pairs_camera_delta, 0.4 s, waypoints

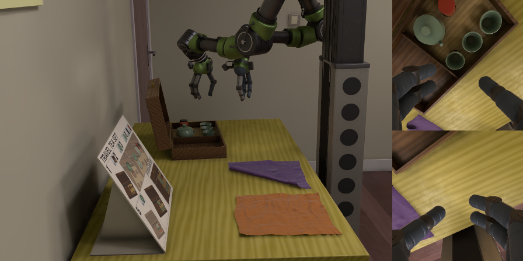R 190 -140 1937, 10 95 28, 40 -30 87, 29, tips 0 -24 145, 12 22 147, -12 23 147. L 32 -153 2047, 3 96 27, 77 -20 61, 52, tips 0 35 145, 12 -34 147, -12 -34 146. Base. Camera 619, -3 -96 -27

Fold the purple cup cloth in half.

R: position x=+0 y=+0 z=+0 rotation rx=+0.0 ry=+0.6 rz=+0.3 grip=-1 thumb thumb_x=+0 thumb_y=+0 thumb_z=+0 index index_x=+0 index_y=+0 index_z=+0 middle middle_x=+0 middle_y=-1 middle_z=+0 | L: position x=+0 y=-1 z=+0 grip=+1 thumb thumb_x=+0 thumb_y=+0 thumb_z=+0 index index_x=+0 index_y=+0 index_z=+0 middle middle_x=+0 middle_y=+0 middle_z=+0 | base forward=-25 left=+108 turn_left=+5.7
